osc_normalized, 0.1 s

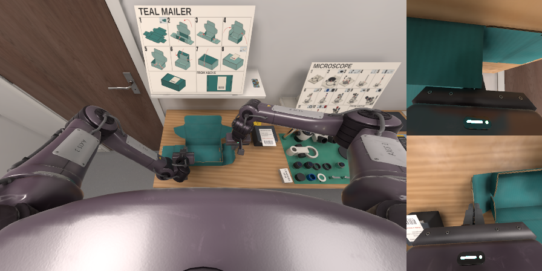R 428 -166 107, 1 -1 -100, 0 100 -1, 2. L 445 103 48, 81 2 -59, -2 100 1, 2. Base. Head 0 60. Camera 118 -1 772, 50 0 -87, 0 -100 0

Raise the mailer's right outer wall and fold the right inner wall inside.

[0.000, 0.082, 0.040, 0.000, 0.000, 0.000, 1.00, 0.000, 0.000, 0.000, 0.000, 0.000, 0.000, 1.00, 0.000, 0.000, 0.000, 0.000, 0.000]
